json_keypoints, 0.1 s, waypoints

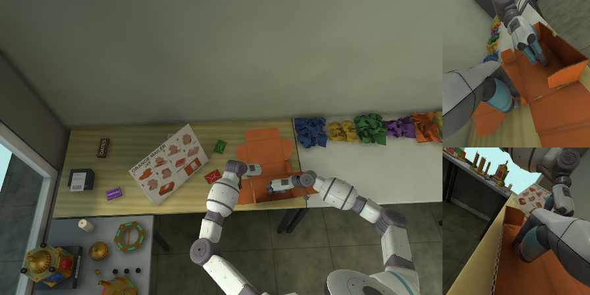R 710 12 818, 8 35 -93, 21 91 36, 0, tips 18 55 147, 25 64 155, 9 56 79. L 821 105 873, 23 4 -97, -8 100 2, 0, tips 21 -48 152, 25 -65 155, 9 -55 78. Base. Camera 130 401 2578, 47 -8 -88, -20 -98 -1
{"right": {"points": [700.7, -30.2, 930.5, 707.7, 2.6, 814.9, 712.0, 20.8, 822.0], "thumb": [18.4, 55.2, 146.6], "index": [25.0, 64.4, 154.9], "middle": [8.7, 56.0, 78.5]}, "left": {"points": [794.1, 100.3, 989.4, 820.6, 114.8, 872.8, 822.2, 94.9, 872.5], "thumb": [20.8, -48.1, 152.4], "index": [25.0, -64.5, 155.0], "middle": [8.7, -55.5, 78.4]}, "base": [0.0, 0.0, 0.000]}

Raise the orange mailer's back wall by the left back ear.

{"right": {"points": [701.3, -29.0, 914.2, 707.8, 2.3, 798.1, 712.2, 20.9, 805.1], "thumb": [24.3, 67.1, 142.7], "index": [31.2, 34.3, 140.6], "middle": [8.8, 56.1, 78.5]}, "left": {"points": [764.7, 100.2, 981.5, 806.4, 114.8, 869.5, 808.0, 94.9, 869.3], "thumb": [25.1, -75.9, 140.4], "index": [30.9, -35.4, 140.8], "middle": [8.7, -55.5, 78.3]}}
